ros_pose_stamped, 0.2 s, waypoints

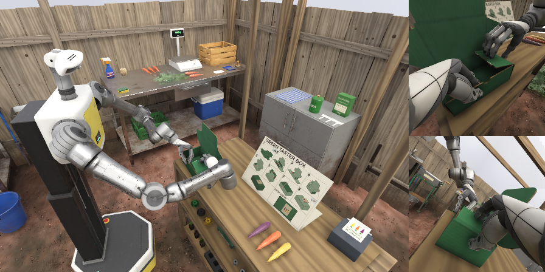R 644 -107 954, -15 60 -79, -20 76 62, 58, tips 13 14 134, 25 88 136, 6 89 135, -11 89 132. L 557 -4 925, 0 -50 -87, -100 2 -1, 0, tips 18 -46 134, 22 -60 136, 5 -56 134, -11 -51 128. Base. Camera 443 -1024 1822, 17 80 -57, 98 -21 0
right_pose: {position: {x: 0.6440, y: -0.1067, z: 0.9538}, orientation: {x: 0.119, y: -0.938, z: -0.325, w: 0.038}}
right_gripper: {position: 0.0580}
right_thumb: {thumb_x: 0.0126, thumb_y: 0.0139, thumb_z: 0.1338}
right_index: {index_x: 0.0249, index_y: 0.0877, index_z: 0.1355}
right_middle: {middle_x: 0.0065, middle_y: 0.0887, middle_z: 0.1354}
right_ring: {ring_x: -0.0114, ring_y: 0.0890, ring_z: 0.1317}
left_pose: {position: {x: 0.5568, y: -0.0035, z: 0.9248}, orientation: {x: 0.676, y: -0.690, z: 0.185, w: 0.180}}
left_gripper: {position: 0.0000}
left_thumb: {thumb_x: 0.0178, thumb_y: -0.0456, thumb_z: 0.1335}
left_index: {index_x: 0.0222, index_y: -0.0600, index_z: 0.1359}
left_middle: {middle_x: 0.0053, middle_y: -0.0563, middle_z: 0.1343}
left_ring: {ring_x: -0.0108, ring_y: -0.0511, ring_z: 0.1285}
base: {forward: 0.0000, left: 0.0000, turn_left: 0.000}

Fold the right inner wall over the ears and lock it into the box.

right_pose: {position: {x: 0.6436, y: -0.1078, z: 0.9478}, orientation: {x: 0.119, y: -0.943, z: -0.308, w: 0.039}}
right_gripper: {position: 0.0610}
right_thumb: {thumb_x: 0.0126, thumb_y: 0.0120, thumb_z: 0.1338}
right_index: {index_x: 0.0249, index_y: 0.0883, index_z: 0.1355}
right_middle: {middle_x: 0.0065, middle_y: 0.0882, middle_z: 0.1354}
left_pose: {position: {x: 0.5564, y: -0.0031, z: 0.9182}, orientation: {x: 0.679, y: -0.688, z: 0.181, w: 0.181}}
left_thumb: {thumb_x: 0.0217, thumb_y: -0.0854, thumb_z: 0.1096}
left_index: {index_x: 0.0211, index_y: -0.0380, index_z: 0.1259}
left_middle: {middle_x: 0.0053, middle_y: -0.0481, middle_z: 0.1302}
left_ring: {ring_x: -0.0108, ring_y: -0.0471, ring_z: 0.1265}
